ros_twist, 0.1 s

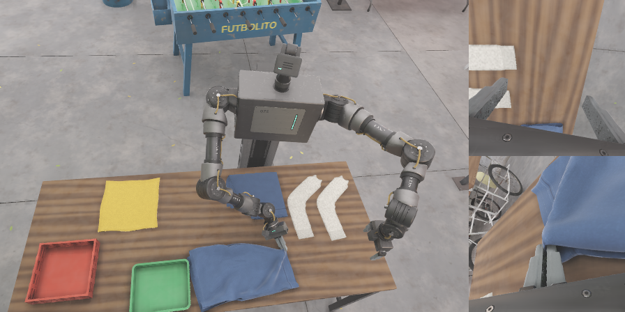R 552 93 841, 67 50 -55, 13 -81 -57, 3. L 584 409 1050, 0 0 -100, 100 1 0, 108. Base. Camera 1009 -239 2239, -57 5 -82, -2 100 8

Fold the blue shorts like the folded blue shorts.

right_twist: {linear: {x: -0.014, y: 0.009, z: 0.013}, angular: {x: 0.00, y: 0.00, z: 0.00}}
right_gripper: {position: 0.022}
left_twist: {linear: {x: 0.000, y: 0.000, z: 0.000}, angular: {x: 0.00, y: 0.00, z: 0.00}}
left_gripper: {position: 0.108}
cmd_vel: {linear: {x: 0.000, y: 0.000}, angular: {z: 0.00}}
